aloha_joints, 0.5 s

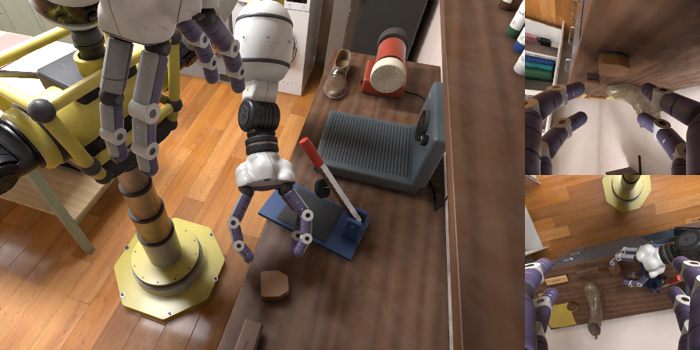R joints 157 17 -122 75 -29 105 135, 549 -158 1414, 0 0 -100, -4 100 0, 202, tips 29 -117 235, 29 116 235, -29 116 235, -29 -116 235. L joints 144 7 -143 120 -7 -18 64, 693 -100 1019, 53 -64 -56, 77 64 0, 94, tips 29 60 234, 29 -60 235, -29 -60 235, -29 60 235. Torso joints 534. Camera 895 -463 1760, -36 56 -75, 84 54 0
[2.517, 0.122, -2.493, 2.102, -0.120, -0.316, 1.111, 0.46, 0.029, 0.060, 0.234, 0.029, -0.060, 0.235, -0.029, -0.060, 0.235, -0.029, 0.060, 0.235, 2.744, 0.296, -2.123, 1.309, -0.510, 1.825, 2.351, 1.00, 0.029, -0.117, 0.235, 0.029, 0.116, 0.235, -0.029, 0.116, 0.235, -0.029, -0.116, 0.235, 0.534]

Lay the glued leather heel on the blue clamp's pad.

[2.438, 0.070, -2.491, 2.041, -0.114, -0.346, 1.094, 0.46, 0.029, 0.060, 0.234, 0.029, -0.060, 0.235, -0.029, -0.060, 0.235, -0.029, 0.060, 0.235, 2.744, 0.296, -2.123, 1.308, -0.510, 1.826, 2.351, 1.00, 0.029, -0.117, 0.235, 0.029, 0.116, 0.235, -0.029, 0.116, 0.235, -0.029, -0.116, 0.235, 0.533]
